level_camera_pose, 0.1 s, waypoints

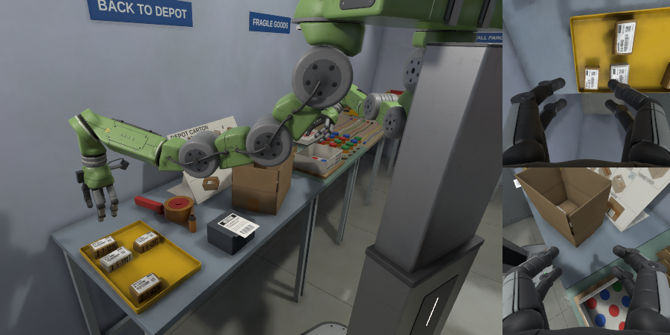R 295 389 1241, -65 70 -29, -41 0 91, 80, tips 19 -48 147, 18 48 147, -18 48 147, -18 -48 146. L -431 463 702, -9 100 3, 72 9 -69, 63, tips 18 39 147, 18 -40 147, -18 -40 146, -18 40 147. Base. Camera 614, 1 41 91, 100 -3 0
R574597560435570471459500591080t500500500i500500500m500500500r500500500 L392616425491600503572509431063t500500500i500500500m500500500r500500500 B500500500

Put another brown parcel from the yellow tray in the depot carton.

R574597560435570470459500591080t499500500i500500499r500500501 L390623423488599502570510429063t500499500r500501500
